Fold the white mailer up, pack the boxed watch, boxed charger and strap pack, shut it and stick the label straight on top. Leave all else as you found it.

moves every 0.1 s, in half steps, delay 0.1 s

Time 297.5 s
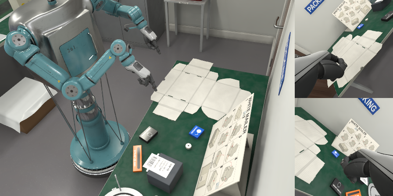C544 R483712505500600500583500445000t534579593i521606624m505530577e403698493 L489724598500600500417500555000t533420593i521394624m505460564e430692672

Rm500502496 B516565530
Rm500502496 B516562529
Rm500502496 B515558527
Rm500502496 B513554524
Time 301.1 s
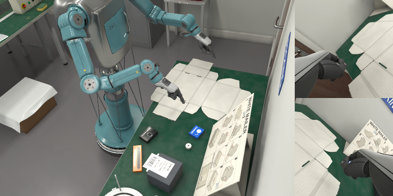C544 R507744503507600496585492448000t534579593i521606624m505540564e412706501 L563744595508600495415509552000t533420593i521394624m505460564e491707663

R500502500 L500502502
R500512500e497526518 L500512502e499514496
R500530500e496556534 L500530500e496536491
R500546500e497574540 L500546500502500502500e494552489
R500548500e499574540 L500548498e496556489
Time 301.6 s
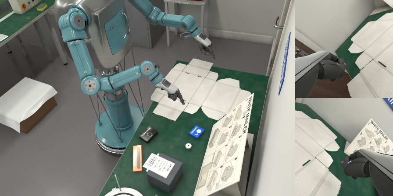C544 R507749503507600496585492448000t534579593i521606624m505540564e411715506 L563749595507600495415509552000t533420593i521394624m505460564e490714662

R500542500e501570539 L500540500500500500500e497554493
R500528500e503558537 L500528500e497544495
R500510500e502534531 L500510500e497524495
Re500512520
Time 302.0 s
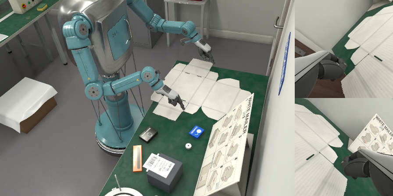C544 R507756503507600496585492448000t534579593i521606624m505540564e412727514 L563756595507600496415508552000t533420593i521394624m505460564e489723661

hold
hold
hold
R502504500 L502504500
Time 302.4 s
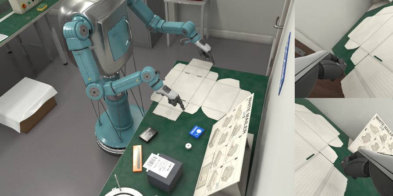C544 R507756503507600496585492448000t534579593i521606624m505540564e412727515 L563756595507600496415508552000t533420593i521394624m505460564e489722660

R508518499 L504520499
R516534499 L509538498500500498500
R514540499 L509542498
R506536499498498498500 L504536499
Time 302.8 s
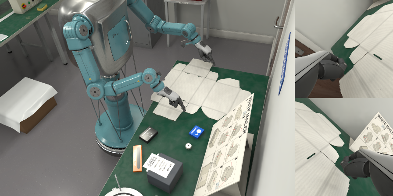C544 R509761503507600496585492448000t534579593i521606624m505540564e413727516 L564761594508600496415509552000t533420593i521394624m505460564e488723659

R500532500 L500530500498498500500
R498528500 L498528500
R500518500
L500508500
